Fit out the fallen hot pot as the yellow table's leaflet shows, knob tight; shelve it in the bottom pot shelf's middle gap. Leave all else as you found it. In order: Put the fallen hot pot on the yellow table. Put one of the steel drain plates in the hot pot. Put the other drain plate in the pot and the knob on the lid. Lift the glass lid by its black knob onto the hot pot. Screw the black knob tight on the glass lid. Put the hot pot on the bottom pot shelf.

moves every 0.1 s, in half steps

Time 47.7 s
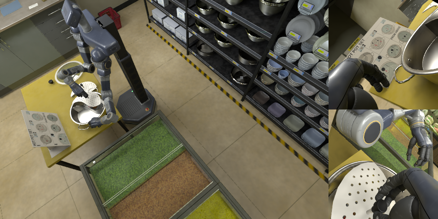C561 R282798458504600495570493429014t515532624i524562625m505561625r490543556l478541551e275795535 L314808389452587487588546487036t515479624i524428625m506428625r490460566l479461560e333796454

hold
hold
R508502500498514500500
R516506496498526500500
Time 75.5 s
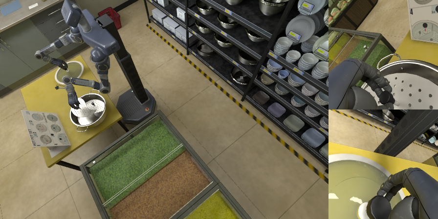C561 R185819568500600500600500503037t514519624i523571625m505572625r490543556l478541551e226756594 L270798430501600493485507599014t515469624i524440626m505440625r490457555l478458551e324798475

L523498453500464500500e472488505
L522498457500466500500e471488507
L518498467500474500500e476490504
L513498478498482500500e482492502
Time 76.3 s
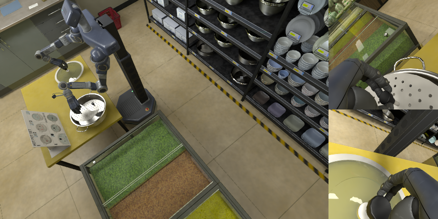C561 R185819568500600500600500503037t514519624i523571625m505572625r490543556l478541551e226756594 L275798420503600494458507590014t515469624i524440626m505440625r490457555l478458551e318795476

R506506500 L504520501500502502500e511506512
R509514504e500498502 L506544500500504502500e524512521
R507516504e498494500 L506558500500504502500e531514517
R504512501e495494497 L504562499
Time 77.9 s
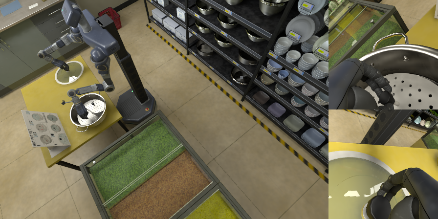C561 R186824569499600500598501480037t515519624i524571625m506571625r490543556l478541551e229759598 L275825420501600494460506591015t515470624i524440626m505440625r490457555l478458551e331801481

R501500498498610500500i497476492 L502496500500506500500t500502500i500497500m500497500
R500500498498610500500e572542556 L502474500500502500500t500503500i500496500m500496500
R500500498498610500500 L504446499t500507500i500490500m500492500r500501502l500501501
R500500498500610500500 L507420496500502498500t500515500i500484499m500485500r500502506l501503503
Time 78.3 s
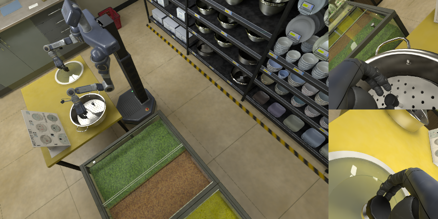C561 R186824568500600500544500410036t515519624i524571625m506571625r490543556l478541551e244768610 L275819420501600493462507592025t514474624i524434626m505435625r490457556l478458551e330800481

R498500499500610500500e600556531 L512412491497508497500t500514500i499483499m501484500r500501504l500501504
R498500500498610500500 L520436483495518495500m501488500r500503504l501502504
R498502500500610502500 L531470476492528494500i500495500r500501505l500501506
R498502500500610500500 L534492473492534494500
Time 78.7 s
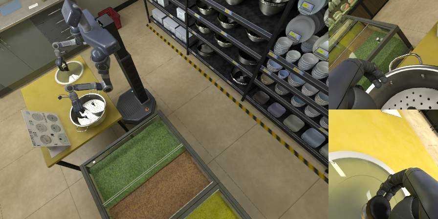C561 R186824568500600500463501407036t515519624i524570625m507571625r490543556l478541551e265781613 L280806416504599490475511596055t514488624i524418625m506418625r490460562l478461556e329800479

R498502500500610500500e581552468 L535502475490536494500r500499503
R499502502500610502500 L533504475490534494500r500500502
R499502502500610502500 L533502475488534495500
R497502503500610500500 L533502475489534497500
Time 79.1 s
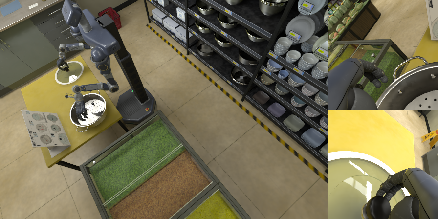C561 R185824568500600500407500464036t514519624i524570625m507571625r490543556l478541551e280793602 L287806410505598481502519598056t514488624i524418625m506418625r490460566l478461559e342802480

R497500503500608500500e507546405 L533502475489534499500l501500500
R499500504502610500500t507546481 L533502475489534499500
R501502506502610500500 L533502477489534499500
R501502506502610500500 L533502477487534499500
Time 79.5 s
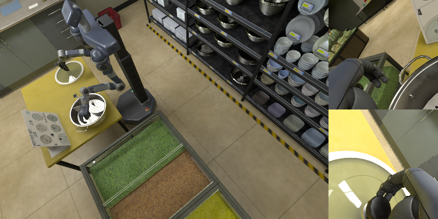C561 R185824568500600499410501543036t515519625i524570625m506571625r490543556l478541551e277799587 L294807404500596473527526593056t514488624i524418625m506418625r490460566l479461559e356803484

R501502506502610500500 L534502479487534499500
R503502505502610500500e402474485 L536502479490534500500
R503502503502604500500 L533500477490532500500
R503500503502576500500 L523500484492524502500
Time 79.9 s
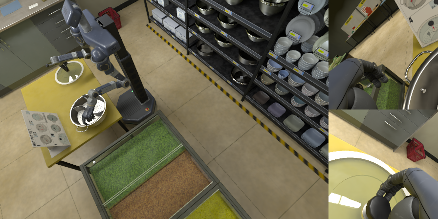C561 R185824569499600499469501595036t515519625i524570625m506570625r490543556l478541551e259794583 L301807399493594466550533580056t514488624i524418625m506418625r490460566l479461559e366801489

R503500503502544500500 L513500493494514501500
R500498502500530500500 L510500498496508501500
R500498502500526500500e492504451 L512500497498508500500
R500498502500526500500e504514425 L509500496498508500500
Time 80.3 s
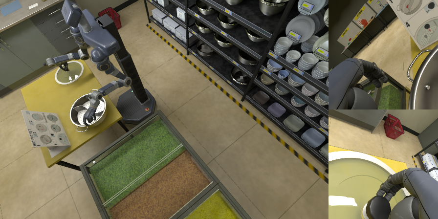C561 R185824569499600499494501600036t515519625i524570625m506571626r490543556l478541551e254794576 L303807398489593464556536575056t514488624i524418625m506418625r490460566l479461559e368800491

R502500501502526500500e503510423 L509500494498508500500
R502500501502526500500e500504432 L509500494498508500500
R503500503500526500500e497498439 L511500495496508501500
R503500503500530500500e492490434 L511500495496510501500
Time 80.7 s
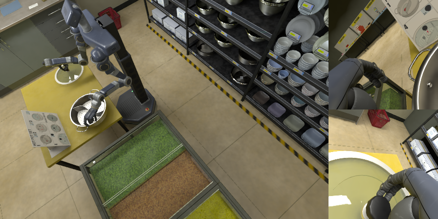C561 R185824569499600500515500599036t515519625i524570625m506571625r490543556l478541551e254795561 L305807396487592463561537570056t514488624i524418625m506418625r490460566l479461559e369800491

R503500503500540500500e484482426 L515500492496512501500
R505500503500546500500e475474426 L516502490497514503500
R505500503500546500500e471466433 L516502490497514503500
R505502503500550500500e467458440 L516500492494516501500
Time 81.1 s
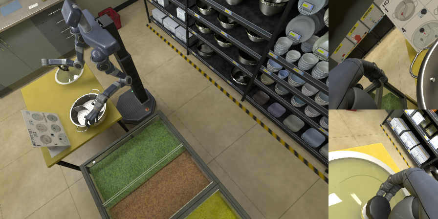C561 R185824569499600500546500589036t516519625i524570625m506570625r490543556l478541551e250789546 L308808394481591462567540563056t514488624i524418625m506418625r490460566l479461559e369800492

R505502503500564500500e451442442 L522500488494520501500
R505502503500580500500e436424448 L527500483493524504500e478508487
R504502501500568498500e443432469 L526500481493524504500e463510483
R504502501500534498500 L521500486495522503500e450512482
